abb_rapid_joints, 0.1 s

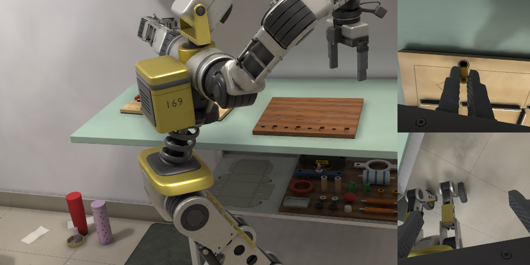R joints -7 130 30 114 -46 89 -143, 330 -280 327, 0 0 -100, 0 -100 0, 110. L joints 60 93 -84 38 110 -77 -23, 193 767 59, 0 0 -100, 56 -83 0, 11. Torso joints 354. Base. Camera -445 -1434 811, 28 87 -41, 93 -35 -12
T_ROB_R: MoveAbsJ [-6.9,130.5,29.9,113.8,-45.6,89.3,-143.0], vmax, fine, tool0;
T_ROB_R: g_MoveTo 110.0;
T_ROB_L: MoveAbsJ [60.4,93.0,-84.1,38.3,109.9,-76.7,-22.7], vmax, fine, tool0;
T_ROB_L: g_MoveTo 10.7;
Set_torso [353.5];
Set_base [0.0,0.0,0.0];

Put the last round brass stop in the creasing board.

T_ROB_L: MoveAbsJ [60.2,93.1,-84.3,38.6,110.2,-76.4,-22.5], vmax, fine, tool0;
T_ROB_L: g_MoveTo 0.5;
